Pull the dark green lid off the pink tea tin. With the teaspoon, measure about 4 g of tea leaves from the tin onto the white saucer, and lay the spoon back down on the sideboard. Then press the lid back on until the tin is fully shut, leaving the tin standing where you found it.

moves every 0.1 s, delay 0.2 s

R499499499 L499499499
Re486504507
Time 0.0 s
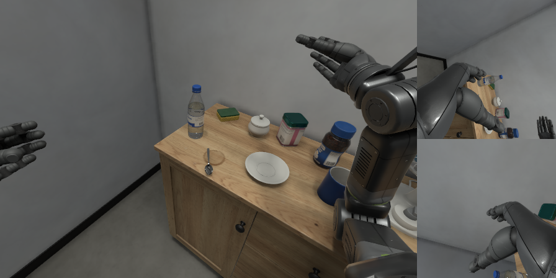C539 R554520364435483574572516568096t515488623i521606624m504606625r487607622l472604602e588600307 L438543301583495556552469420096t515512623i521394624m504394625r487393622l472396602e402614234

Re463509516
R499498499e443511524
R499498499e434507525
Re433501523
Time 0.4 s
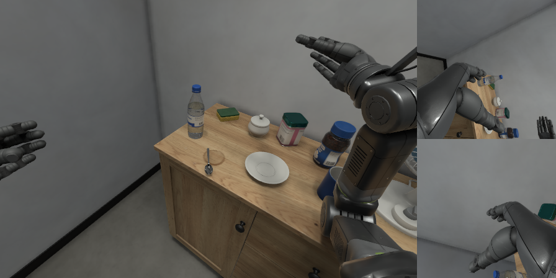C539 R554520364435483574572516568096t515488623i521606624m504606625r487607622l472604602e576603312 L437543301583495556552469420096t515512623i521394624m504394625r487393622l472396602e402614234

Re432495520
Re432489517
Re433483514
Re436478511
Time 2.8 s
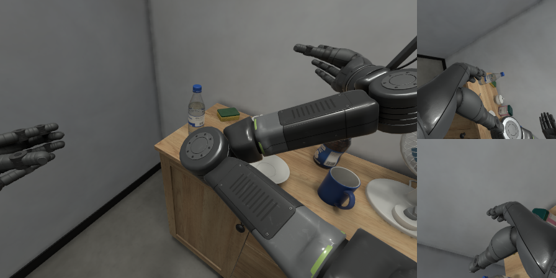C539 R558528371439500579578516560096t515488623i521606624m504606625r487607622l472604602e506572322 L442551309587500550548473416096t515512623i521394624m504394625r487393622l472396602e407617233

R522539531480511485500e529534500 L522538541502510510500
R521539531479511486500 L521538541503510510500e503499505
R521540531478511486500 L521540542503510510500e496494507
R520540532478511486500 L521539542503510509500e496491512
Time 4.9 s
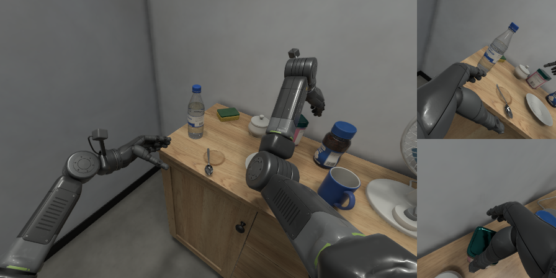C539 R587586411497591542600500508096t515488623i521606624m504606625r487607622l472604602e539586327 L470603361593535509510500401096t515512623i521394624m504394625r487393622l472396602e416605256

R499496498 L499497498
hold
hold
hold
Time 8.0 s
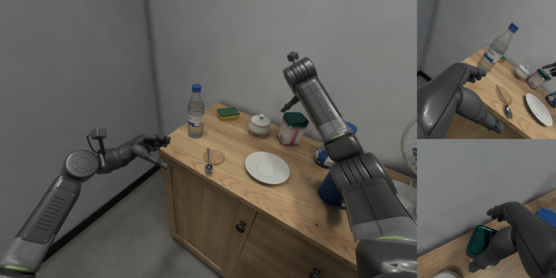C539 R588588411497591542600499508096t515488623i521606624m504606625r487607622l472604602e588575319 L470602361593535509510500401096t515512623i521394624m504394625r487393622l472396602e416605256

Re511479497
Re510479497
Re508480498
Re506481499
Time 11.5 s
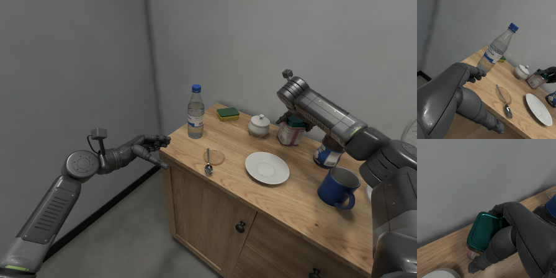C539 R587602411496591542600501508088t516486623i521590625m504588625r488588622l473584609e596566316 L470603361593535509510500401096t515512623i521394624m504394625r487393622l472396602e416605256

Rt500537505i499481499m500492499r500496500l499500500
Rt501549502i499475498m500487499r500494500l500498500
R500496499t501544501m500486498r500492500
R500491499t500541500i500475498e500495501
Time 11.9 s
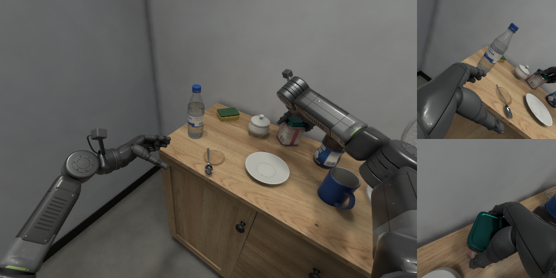C539 R587602411496591542600501508077t516496625i521588625m504588625r487589622l472585609e596566316 L470603361593535510510500401096t515512623i521394624m504394625r487393622l472396602e416605256

R499484498t499539500l501499500
R497477495501499500500
R492474490501495500500
R487474483500491500500
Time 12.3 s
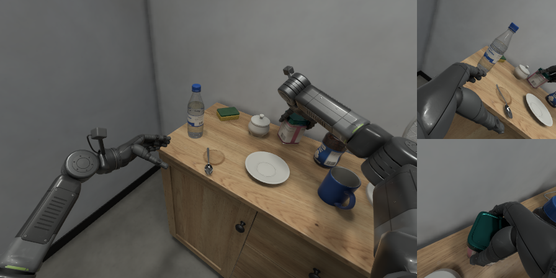C539 R587597410496591542600501509075t516498625i521588625m504588625r487589622l472585609e596564316 L470602361593535509510500401096t515512623i521394624m504394625r487393622l472396602e416605256

R479477475500487500500
R471481467500482500500
R463485463500478500500
R459487462500476500500t498537500l500498501
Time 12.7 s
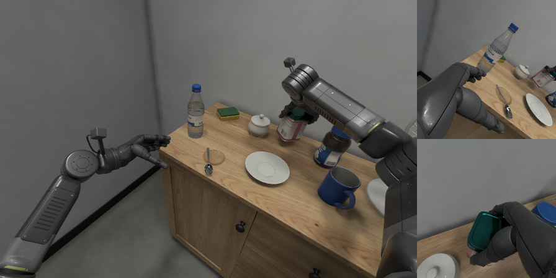C539 R581590404491591541598500521075t516498625i521588625m504588625r487589622l473585609e600562313 L470602361593535509510500401096t515512623i521394624m504394625r487393622l472396602e416605256

R456490463500476500500
R454492466500476500500
R453494469499475500500
R453495471499475500500
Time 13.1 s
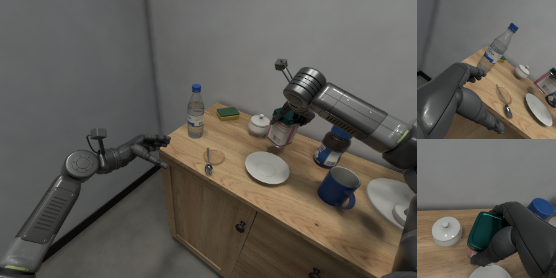C539 R562586389477590536585500553075t515498625i521588625m504588625r487589622l472585610e609559305 L470602361593534509510500401096t515512623i521394624m504394625r487393622l472396602e416605256

R451496472500475501500e503496497
R451497473500476501500
R451497475500476500500
R449499477500476500500
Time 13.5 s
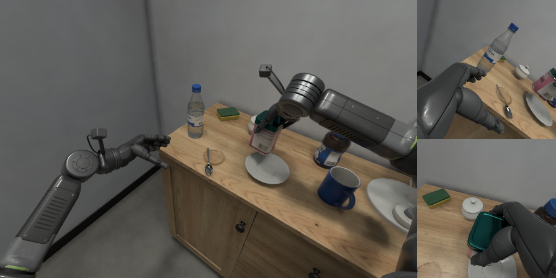C539 R546585379468590528566500575075t515498625i521588625m504588625r487589622l472585610e610558304 L470602361593535509510500401096t515512623i521394624m504394625r487393622l472396602e416605256

R448500479500475500500 L502499499
R447501481500475500500 L506498499
R447502483500476500500 L512498500
R445504485500476500500e480508519 L517498500
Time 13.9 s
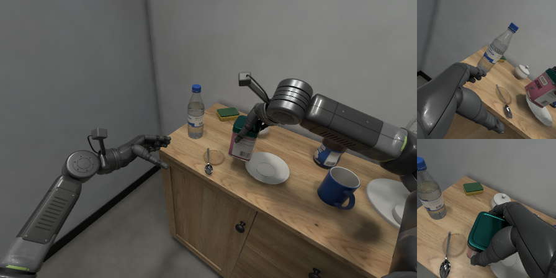C539 R524586370460591515534500594075t515498625i521588625m504588625r487589622l472585610e605561309 L471603361593535509510500401096t515512623i521394624m504394625r487393622l472396602e416605257

R446506488500477501500 L520499501
R449506491500479501500 L520499501
R457506493500482500500 L518499501
R465505495500486500500 L515499500
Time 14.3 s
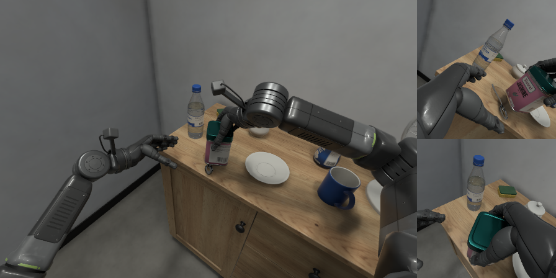C539 R503589365457590502504500600075t515498625i521588625m504588625r487589622l472585610e596564316 L478603362593534509510500401096t515512623i521394624m504394625r487393622l472396602e420605258

R478503497500491500500 L510498499
R489500497t499536500i500474498l501497501 L505498499
hold
hold
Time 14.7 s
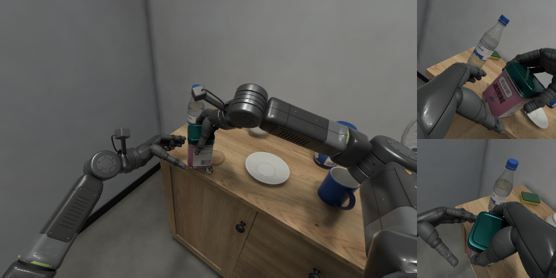C539 R493591363458591495490500599075t515498625i521588625m504588625r487589622l472585610e590567320 L483603362593535509510500401096t515512623i521394624m504394625r487393622l472396602e422605259

R500498499501500500500
Rt499535500r501492500l500498500
hold
hold
L506498499t500496501i500505501m500505500r500505500l500503502
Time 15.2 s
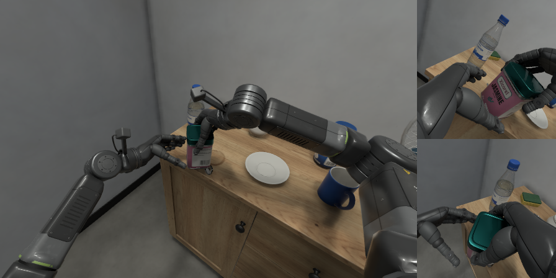C539 R493591363458591496490500599074t515499625i521588625m504588625r487589622l472585610e590567320 L483603363593535509510500401096t515512623i521394624m504394625r487393622l472396602e422605259

L513498500500499500500e501496503
L522498500501499500500i500505501m500505500r500505500l500503502e500493506
L526498501501498500500t500493500i500506500m500505500r500505500l500504502e500490508
L525498501t500494500m500505500r500505500e500490508
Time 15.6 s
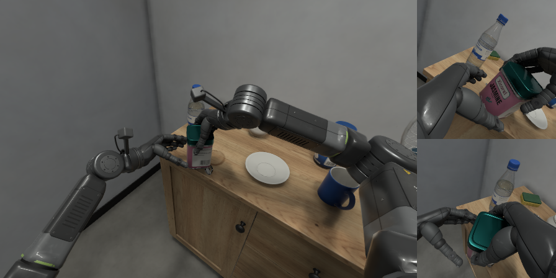C539 R493591363458590496490500599074t515499625i521588625m504588625r488589622l472585610e590567320 L486602363593535510511500401094t515508624i521399625m504398625r488398622l472398604e422604260

L520497500t500495500i500504500m500505500r500505500l500503501e500489508
L511499499t500495500i500505500m500505500r500505500e499493505
Lt500494500i500505500m500505500r500505500e500496503
L500499499t500494500i500504500m500505500r500505500l500504502
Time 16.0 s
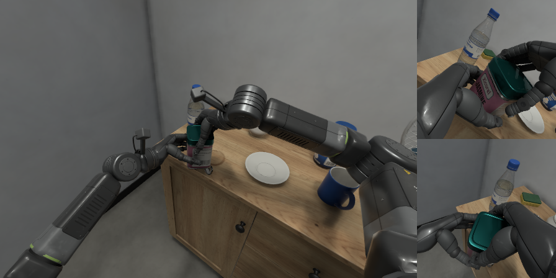C539 R493591364458590496490500599074t515499625i521588625m504588625r488589622l472585610e590567320 L495602364593534512512501401082t515502624i521405625m504404625r488404622l472403606e422601262

Lt500494500i500505500m500505500r500505500l501509504
L500498499500500501500t500499500i500505500m500505500r500505500l501514503
Rt500534500l501497501 Li500499500m500505500r500505500l501510502
Lt500490500i500503500m500501500r500505500l500502500
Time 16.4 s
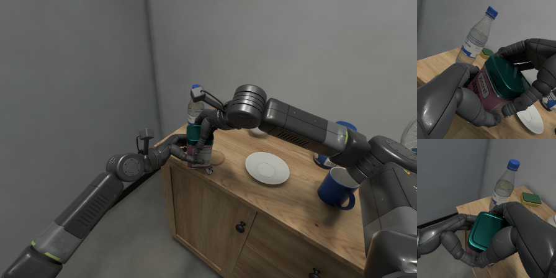C539 R493591364458590496490500599074t515499625i521588625m504588625r488589622l472585610e590567320 L495602364593534512512501401071t515496624i521411625m504410625r488410622l472409608e421600263

Lt501471498i500512500m500504500r500502500
Lt503455492i500522499m500509499r500504500
L499499498t503453490i499523498m500512498r500506500l500503501
Lt503453489i499525497m500514498
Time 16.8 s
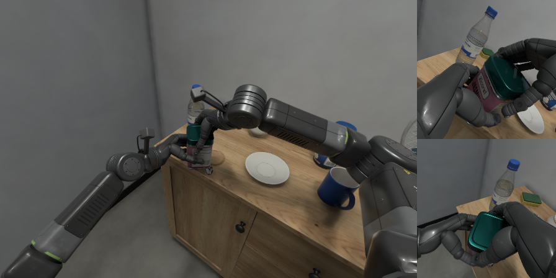C539 R493591364458591496490500599074t515500625i521588625m504588625r488589622l472585610e590567320 L495602364593535512512501401068t515495624i521412625m504411625r488412622l473413609e421600263

hold
Ll501502500
Li500525497
R500498499t500525502i500480499m500489499r500494500l500499500
Rt500508501i500493500m500496500r500498500
Rt500499500i500501500m500501500r500501500l500501500
Ri500501500m500501500r500501500l501498501 Ll500503501
R500498498t500500501i500501501m500502500r500502500l501500500
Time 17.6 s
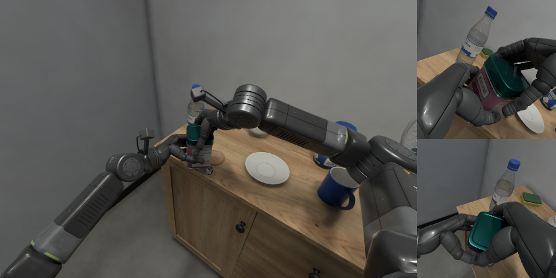C539 R493591364458590496490500599077t515497625i521589625m504589626r488589622l472585610e590567320 L495603364593535512512501401067t516494625i521412625m504412625r487412622l473414609e421600263

Rt500500501i500501501m500502500r500502500l500501500
Rt500498500i500506500m500507500r500507500l500507498
Rt500497499i500510500m500515500r500513500l499516494
Rt501497499i499511499r500511500l499516493
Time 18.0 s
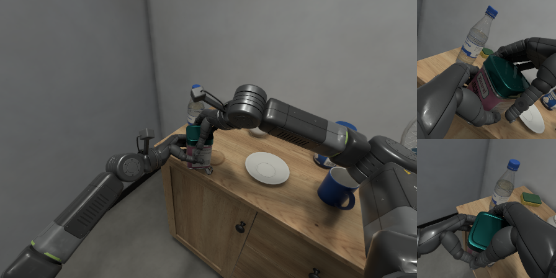C539 R493591363458590496490500599087t515491624i521594625m504592626r488592622l472588610e590567320 L495603364593535512512501401067t516494625i521412625m504412625r487412622l472414610e421600263

Rt501496499i499509498r500509499l501510495
Rt500498499i500506497l500506497
Ri500502499l500502499
Rt500501500i500499500
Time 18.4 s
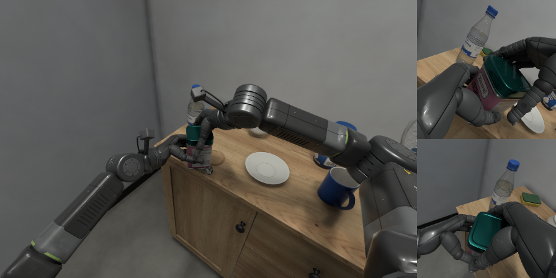C539 R493591364458591496490500599096t515487623i521608623m504606626r487606622l472604603e590567320 L495603364593535512512501401067t516494625i521412625m504412625r487412622l472414610e421600263

R499496499500500497500
R499493499501499493500t500502501
R499489498502499488500 Lt501454489l501502500
R499487498502498485500t500502501
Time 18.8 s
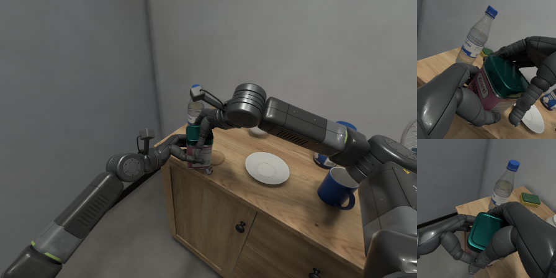C539 R493590364461592496490500599096t515487622i521605624m504606626r487607621l472605602e589566321 L495603364593535512512501401067t516494625i521412625m504412625r487412622l472414610e421600263

R499487498502499486500i501503499
R499490498502499489500
R500494498t500499500i501503499
hold
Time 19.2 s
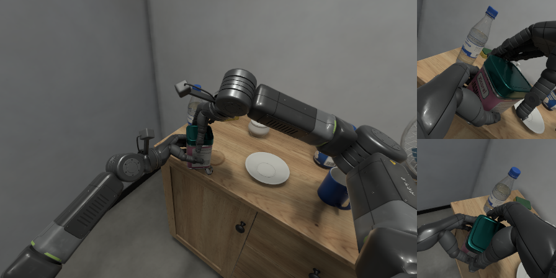C539 R494586364476597498488500599096t515489623i521604625m504606626r487607621l472605602e583564325 L495603364593535512512501401067t515494624i521412625m504412625r487412622l472414609e421600263

hold
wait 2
Rt500507502i500495501m500495500r500495500l500496502
hold
Rt500507501i500497500r500495500
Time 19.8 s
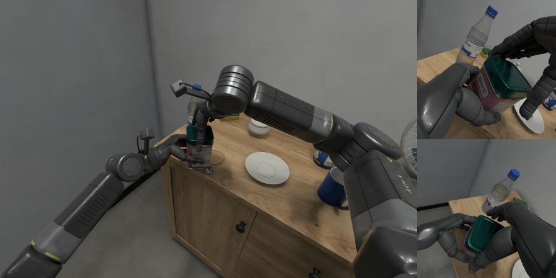C539 R494586364479598498488499599096t515489623i521602625m504605626r487606621l472604603e581563326 L495603364593535512512501401067t515494624i521412625m504412625r487412622l472414609e421600263

Rt500504500i500506498m500496499r500495500
R500498498500500499500m500496500r500495500
Rt500501500m500495500r500495500l500503498
Rt500496500m500495500r500495500l500504498
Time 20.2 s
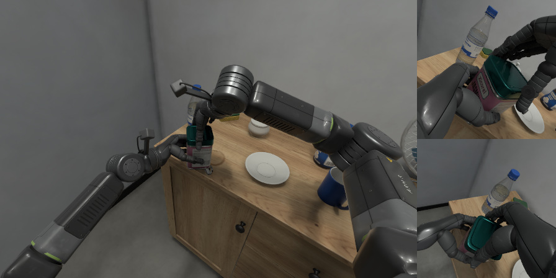C539 R494586364479598498488499599089t515495624i521598626m504599625r488599621l472601604e581563326 L495603364593535512512501401067t515494624i521412625m504412625r487412622l472414609e421600263

Rm500495500r500495500
Rt500496499m500495500r500495500
Rt500508502i500499500m500498500r500501500
Rt501527503i499490502m500494500r500501500l500499501
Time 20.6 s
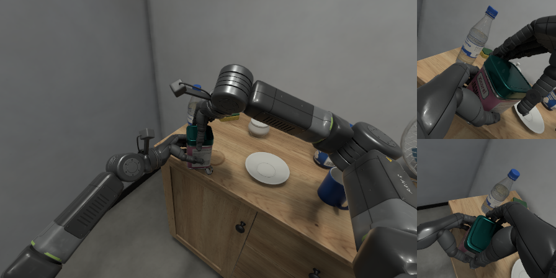C539 R494586364480598498488499599090t515492624i521600626m504594625r488593621l471605602e581563326 L495603364593535512512501401067t515494624i521412625m504412625r487412622l472414609e421600263

Rt501544500i499482503m500490500l500498501
Rt502544497i499482502m500487499r500497500
Ri500480502m500485499r500493501l500497502
R500498499t502540496l500497502
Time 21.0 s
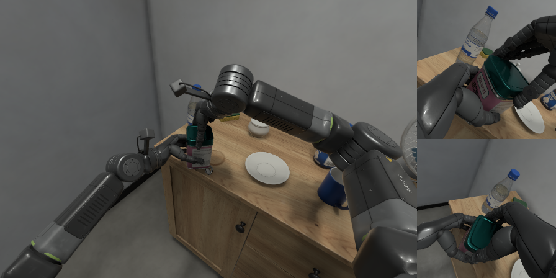C539 R494585363480598498488499599078t515502626i521596627m504594625r487595621l472602604e581563326 L495603364593535512512501401067t515494624i521412625m504412625r487412622l472414609e421600263

R500496499r500496500
R499494499l500498501
R499491498l500497501
R499489498r500499500l500497501
R500488498m501487499r500501500l500497501 Lt504451487i500528497m501516498l500502500
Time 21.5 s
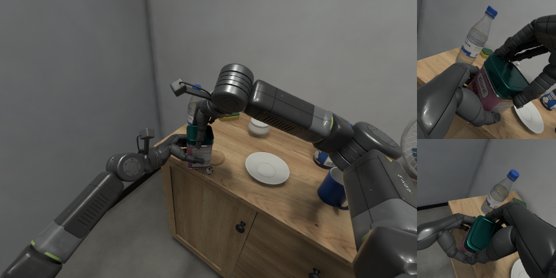C539 R494585364480598498488499599077t515502626i521595627m504593626r487593621l472597606e581562326 L495602364593535512512501401067t515494624i521412625m504412625r487412622l473414609e421600263

R500489499t501541496i499483501l500502499
R501488499r501498500
R501486499r501496501 Li499528496l500503501
R500483499
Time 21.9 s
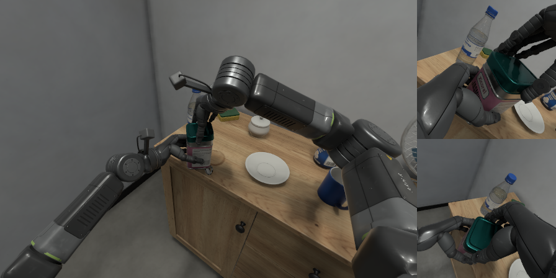C539 R494581364480598498488499599076t515502626i521594628m504593626r487594621l473591609e580561327 L495603364593535512512501401067t516494624i521412625m504412625r487412622l473414609e421600263

R500482499e497491502
R500484498t502541496r500495500e499491501
R500488498
Lt502450486i500529496m500517497l500502500
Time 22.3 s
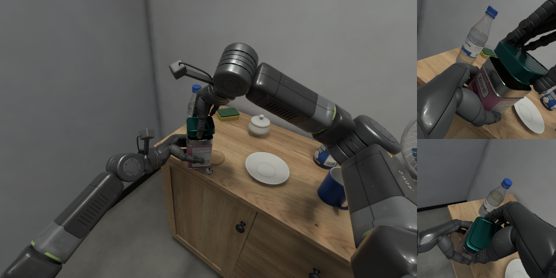C539 R494575364480598498488499599076t515502626i521593628m504593626r488593622l473591608e579558327 L495603364593535512512501401067t517494625i520412625m504412625r487412622l472415609e421600263

Rm500487498r500499500
hold
hold
Rt503541497r500497500
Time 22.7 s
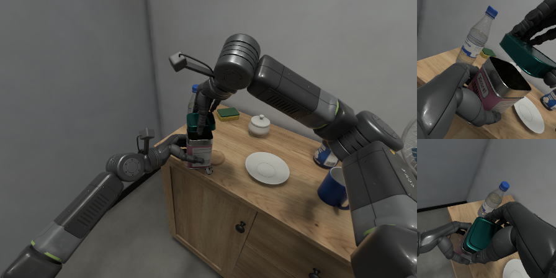C539 R494573364480598498488499599076t515502626i521593628m504593626r487593622l473591608e579557327 L495603364593535512512501401067t517494625i520412625m503412625r487412622l472415609e421600263

hold
hold
Rr501500500
hold
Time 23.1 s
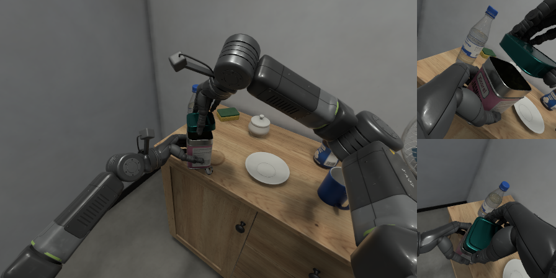C539 R494573364480598498488499599076t516502626i521593628m504592625r487592622l473592608e579557327 L495603364593535512512501401067t517494625i520412625m503412625r487412622l472415609e421600263

R502500500500502500500 L501497494499500500500
R505503503500505501500t501541497r500498500 L504495485497500500500
R509507506501510501500 L508493474494500500500
R512511508501514501500 L512492464492500500500
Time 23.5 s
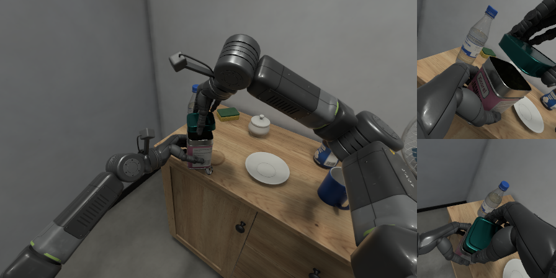C539 R495574364480598499490499600076t516502626i521593628m504592625r488593621l473592608e579557327 L496602362593535511512499401067t517494625i520412625m503412625r487412622l472415609e420601262

R515514511501517500500 L515490456490500499500
R517516513501519500500i499484502m501487499r500499500 L517489450488501499500
R518517513501520501500 L518488447487501500500
R519517513501521501500 L519488446487501500500
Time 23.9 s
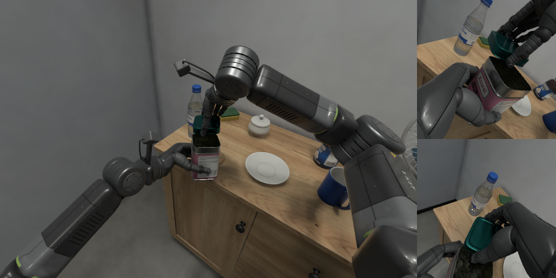C539 R501579369479598504512498599076t515502626i521593628m504592625r487593621l473592608e581560326 L501599346593536507512486402067t517494625i520412625m503412625r487412622l472415609e416604257

R519518514501521501500 L518487447488501500500
R518517514502521500500 L516489451489501500500
R517517514502521500500 L513490459490502500500
R517517514501521500500 L511493468492502500500e500499501
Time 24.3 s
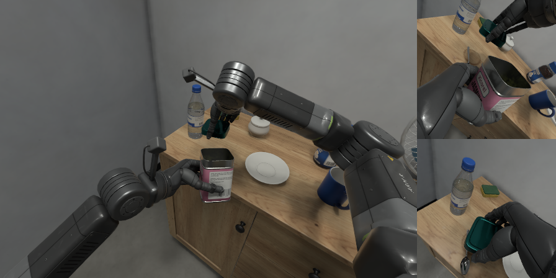C539 R508586375480597511539498592076t515502626i521594628m504593626r487593621l473592608e581563326 L508595326593537501512470405066t518493625i520411625m503412625r487412622l472415609e415607254

R518517514501521500500 L507495480495501500500e499498502
R518518513501521500500e496504501 L503497490
R518517513502521500500
R518516514502521500500
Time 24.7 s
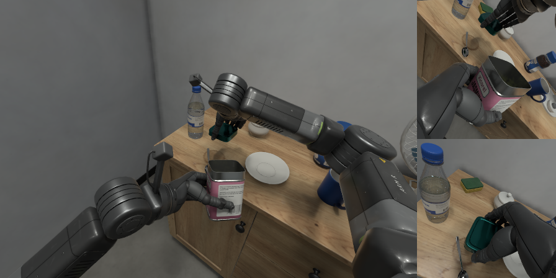C539 R515594381484597517563497578076t515502626i521594628m504593626r487593621l473592608e579565326 L511594318593537497512463408066t518493625i520411625m503412625r487412622l472415609e414607254

R518517514502521500500
R517517514502520500500
R517517513501520500500
R517517513501520499500
